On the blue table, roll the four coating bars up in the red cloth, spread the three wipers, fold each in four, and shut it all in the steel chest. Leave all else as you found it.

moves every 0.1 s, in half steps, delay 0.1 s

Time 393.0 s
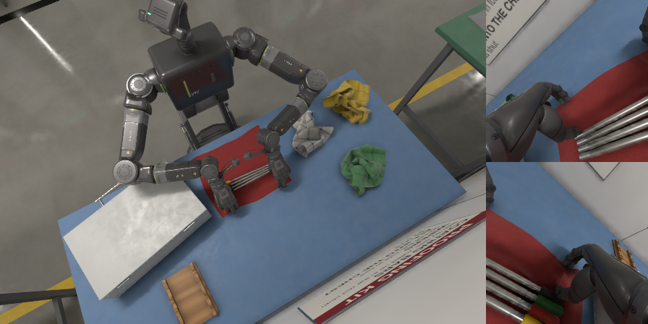C567 R473790325500600500547500412047t515514624i524576626m506576626r490540566l479539560e381738342 L522790350500600500453500588056t515490624i523418626m506418625r490460566l478461560e561737434

R498500506 L498500506
R497502503 L499502504m500499500
R499502502t501500501 L499504502t501501500
R500502500t500502501 L499504502t501500500
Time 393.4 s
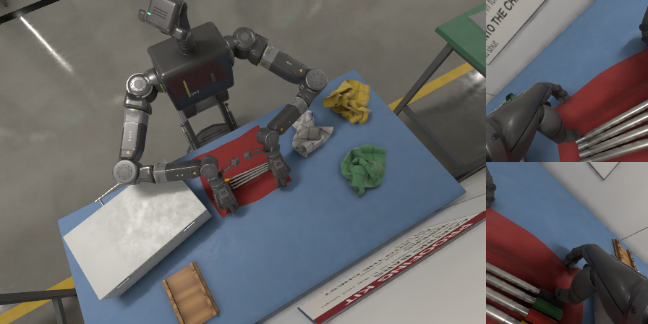C567 R473790325500600500547500412051t515512624i524577626m506578625r490541566l479539560e381738342 L522790351500600500453500588063t515494624i523416626m506416625r490460566l478461560e561737434

R499502502t500503500 Lt500498500
R499502502t500502500i500499500m500499500 Lt500497500m500499500
Rt500506499i500497499m500497499r500500499l500500499
Rt500508499i500495499m500495499r500500497l500500497
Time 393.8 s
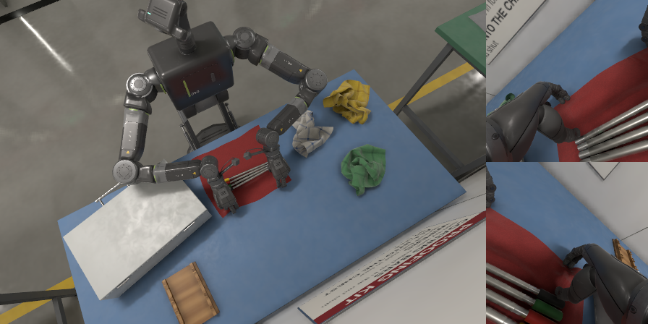C567 R473790325500600500547500412047t515514624i524576625m506576625r490541566l479539560e381739342 L521790351500600500453500588061t515492624i523415626m506416625r490460566l478461560e561737434

hold
Rt500504500i500498500r500500497l501500497
Rr500500497 Li501501499
Rt500501500r499501498l500501498
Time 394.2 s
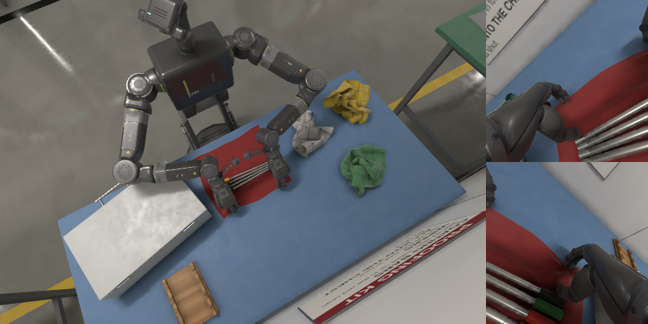C567 R473791325500600500547500412039t515519624i524573625m506573625r491540562l479539556e381739342 L521791351500600500453500588061t515491624i524416625m506416625r490460566l478461560e561737434

Rl500501500 Lm500499501
Rr500500501l500500501 Lt500499500i500501500
Rt500500501 Lt500497500i499503500m500501500
R497502503i500501501m500501501r500500502l500500502 L499502504t500492500i499505501m500503500r500500498l501500499
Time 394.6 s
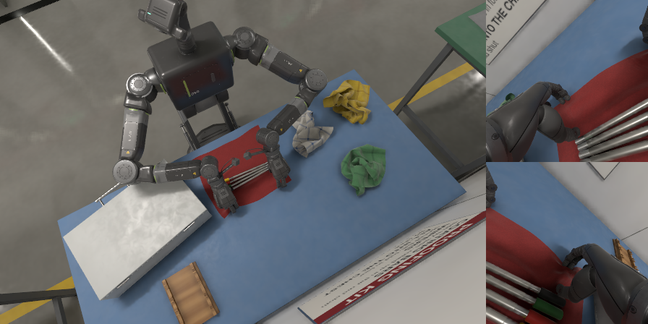C567 R473791325500600500547500412039t515519624i524573625m506573625r490541562l479540556e381739342 L521790351500600500453500588058t516490624i524418625m506416625r490460566l478461560e561737434

R496502505i500502501m500502501r500500502l500499503 L498502506t500485499i499508500m500507499r500500497l501500497
R496502505t500501500i500501501m500500501r500500503l500499503 L496500507t501479497i499511499m500511498r500500497
R498502506i500499500 Lt501478496i499512499m500512498r500500497l501500497
R498502506t499501500m500499500 L498500506t501489498i500508499
